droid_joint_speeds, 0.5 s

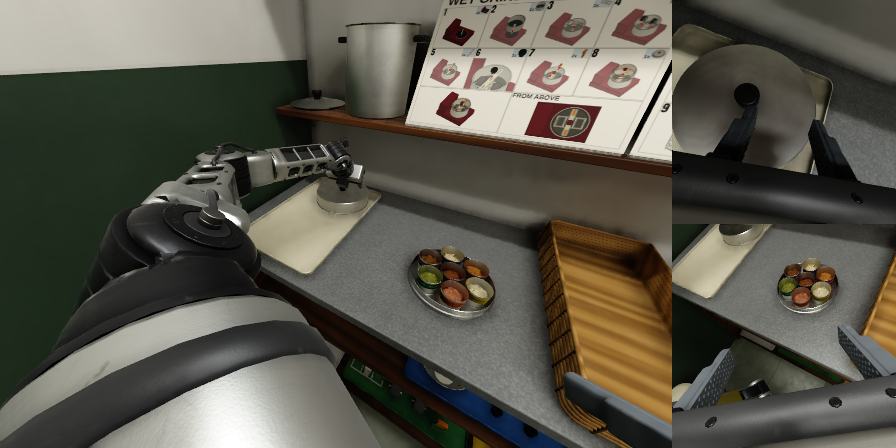R joints 54 31 -36 142 -111 89 25, 331 -16 273, 34 68 -65, 89 -45 -1, 110. L joints 50 75 -55 71 -125 45 40, 530 637 107, 58 39 -72, 56 -83 0, 56. Torso joints 395. Base. Camera 88 72 481, 44 66 -62, 83 -55 0

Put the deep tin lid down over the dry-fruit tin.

[0.00, 0.00, 0.00, 0.00, 0.00, 0.00, 0.00, 0.00, 0.19, -0.26, 0.07, -0.65, 0.02, -0.04, -0.28, 0.49, -0.001, 0.000, 0.000, 0.000]
